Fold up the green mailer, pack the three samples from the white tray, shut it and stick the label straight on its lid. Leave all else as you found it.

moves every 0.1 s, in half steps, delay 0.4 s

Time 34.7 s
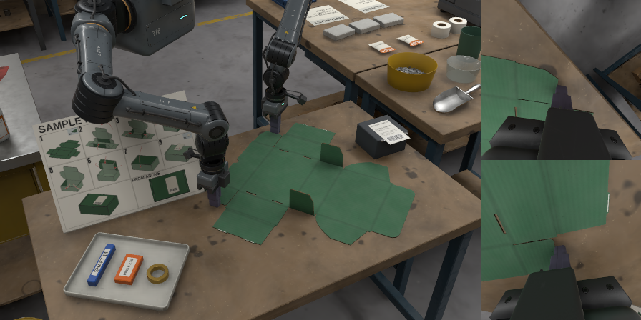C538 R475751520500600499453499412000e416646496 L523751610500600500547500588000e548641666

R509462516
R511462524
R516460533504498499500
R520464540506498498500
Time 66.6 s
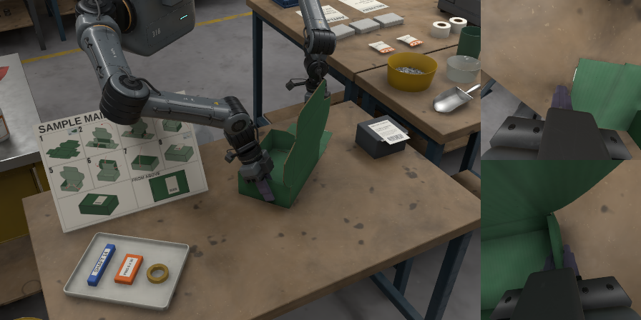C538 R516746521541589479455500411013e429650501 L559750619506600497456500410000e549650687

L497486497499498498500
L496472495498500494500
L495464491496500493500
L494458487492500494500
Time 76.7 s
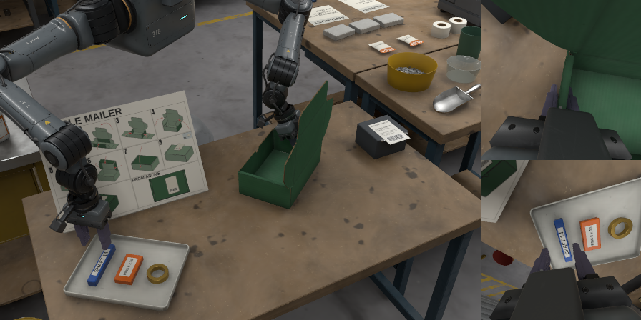C538 R403732466501600500597500475046e350639509 L544747574542589484454506412016e540659650

R511558488500494500500
R512556490500494500500
R507544494
R501538496
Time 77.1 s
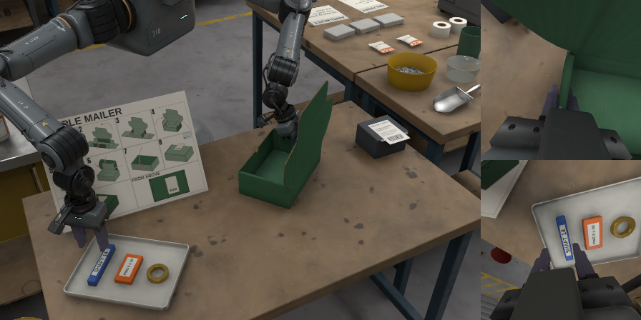C538 R403735465500600500597500477046e351639508 L544747574542589484454506412016e540659650

R499532498500500500460 L503512503
R498520501500500500460 L497492503496500499500
R498506501500500500460 L490464503488500502500
R499500502500500500460 L486432508481498506500
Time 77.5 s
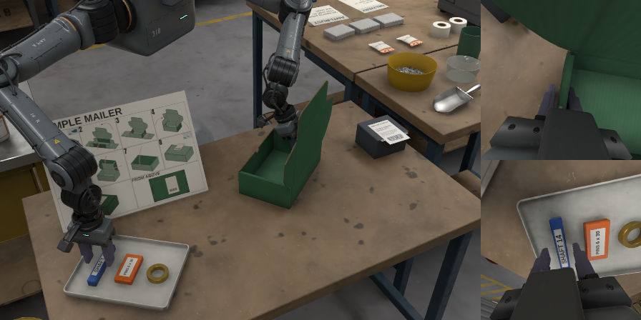C538 R405746463500600500598500479046e357639505 L544747574542589484454506412031e540660650

R502500499500500500470 L485416513478500509500e529466562
L489414518479508508500e527464571
L494420521483518507495e523466579
L500442521492528500500e517470570
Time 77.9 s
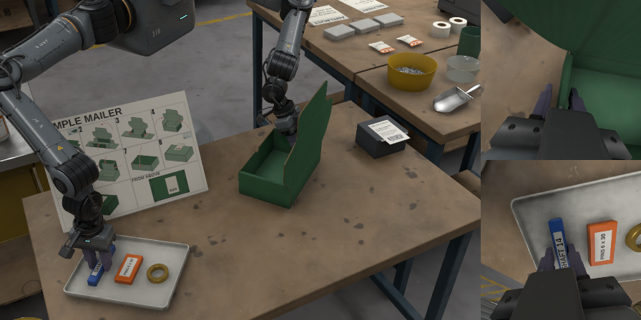C538 R405749463500600500598500479023e359639504 L542742575540589480454501411035e541659653

R501494502 L506462519500538494491
R500462500 L508468519503544491500
R499426498 L510468520505546490496
R500410500 L510470520505548490500
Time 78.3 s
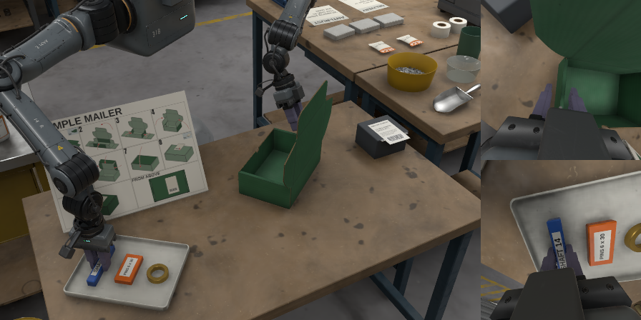C538 R405749463500600500598500479021e359640504 L540724579533588464446486417035e548651668

R500416500500500500500 L510470520505550488495
R500450500 L511468522505548488500
R500484500 L509468522505548490496e499470546
L509470522507550489500
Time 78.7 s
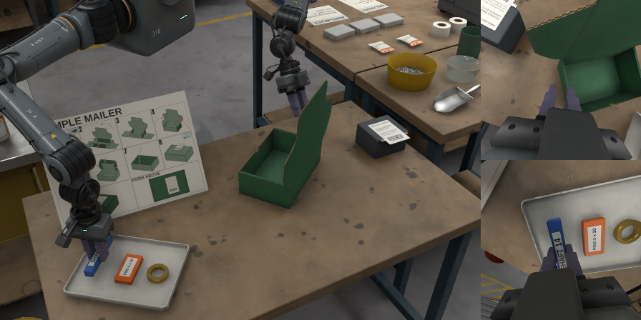C538 R405735463500600500598500479021e354639507 L542716585524587456418494443022e550645684

L511470524507550488497
L509470522505548488500
L509470522505548488500
L509470524505548490500
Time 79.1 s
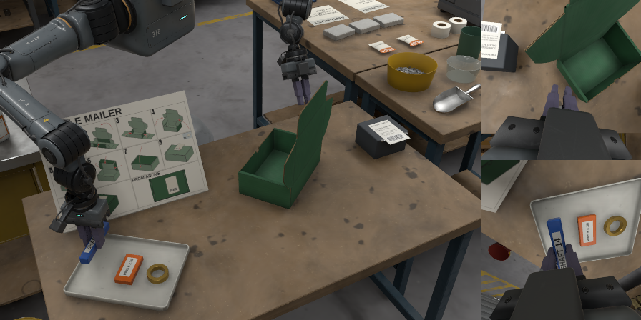C538 R405729463500600500598500479021e352639508 L544710589516587453404503473013e550641692

L509470524505548490490
L509470524507548488500
L509472522505546488500
L506482515503528495500
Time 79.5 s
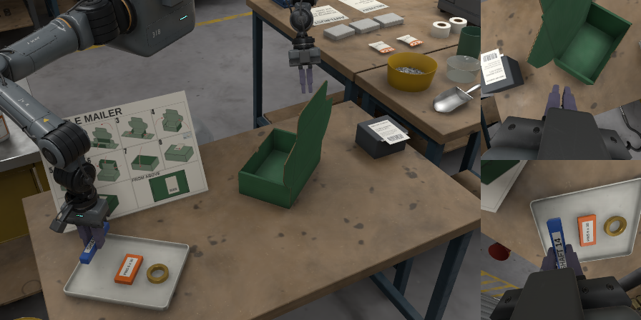C538 R405729463500600500598500479021e352639508 L546703594506588452401513511009e548637700

hold
hold
hold
R525494520500510500500
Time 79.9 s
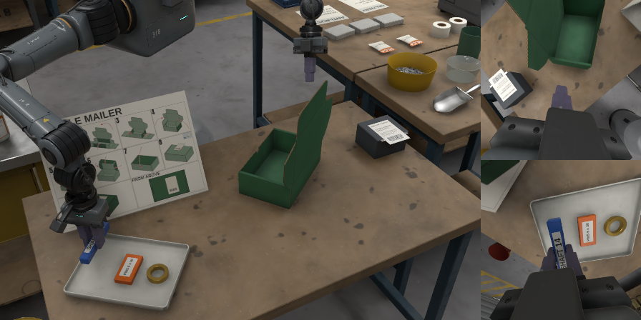C538 R405729463500600500598500479021e352639508 L548696600496589455413519545000e547632704

R552488543500522500500
R571484556500528500500
R579480562500532500500
R580480564500534500500
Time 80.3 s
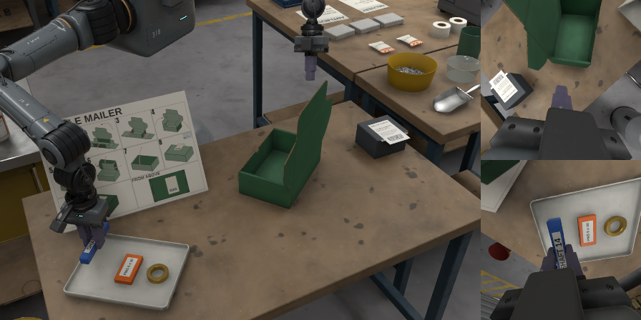C538 R407728465500600500597500476021e352639508 L548696599496589455413519545000e547632704

R580480566502534499500
R581480568502534499500e553486474
R582482565500534500500e563480473
R581482563500534500500e570480475 Le498496501
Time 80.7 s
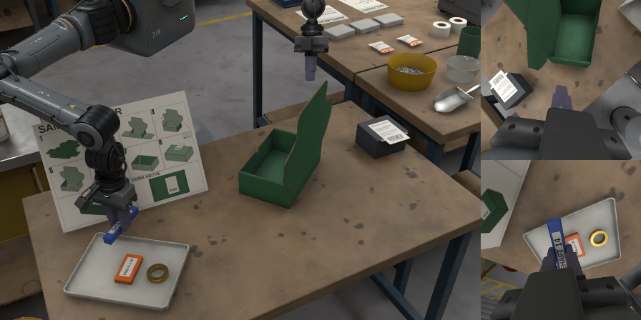C538 R424725478500600499589500454021e359638504 L548696600496589455413519545000e547632704

R580484566502534499500
R580484566502534499500
R583488567502534499500e589470484
R583492567500534500500e602458491
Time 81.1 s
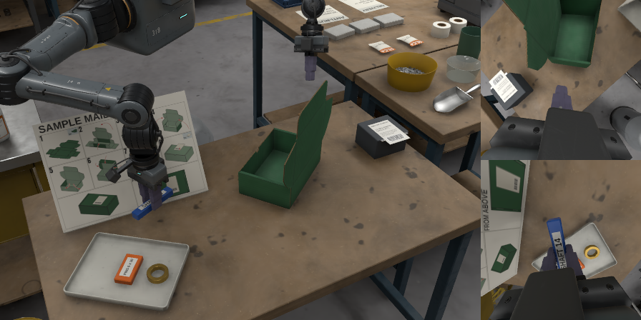C538 R442721493500600499574500432021e373634498 L548696600496589455413519545000e547631704

R582494565500536500500e601466497
R580498566500536500500e599478502
R580500566500534500500e603474511
R583502567502534499500e604474519
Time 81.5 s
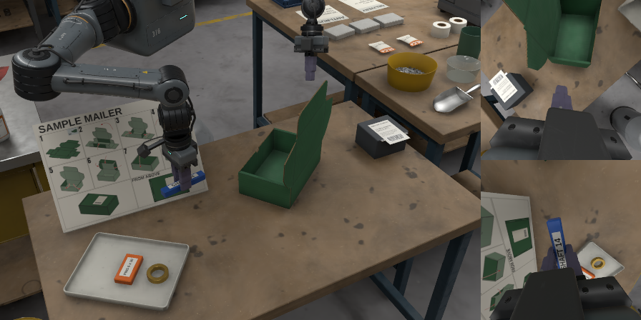C538 R458718506500600500556500417021e387630495 L548696600496589455413519545000e547631704

R583502567501534498500
R581502568500534500500
R582502565500536500500
R582502565500534500500e592496542
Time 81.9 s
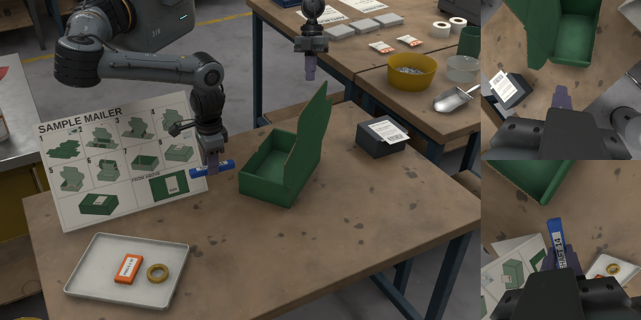C538 R479718522500600500529500404021e416622497 L548696600496589455413519545000e547631704

R580502566499534498500e591484552
R583502567499534498500e586492556
R581502568500534500500e580508558
R581502568500534500500e577516563
